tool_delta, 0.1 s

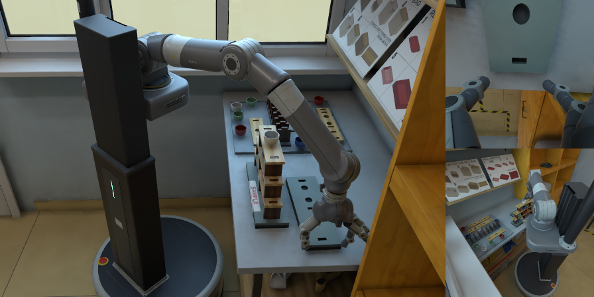R 325 964 880, 3 100 -5, 100 -2 6, 96, tips 0 -67 176, 30 125 157, 0 53 178, -30 124 157. Base. Camera 1015, 1 58 82, 100 -1 0

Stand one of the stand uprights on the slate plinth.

R497498501500500500482t500509500i500500500m500489500r500500500 B500500500
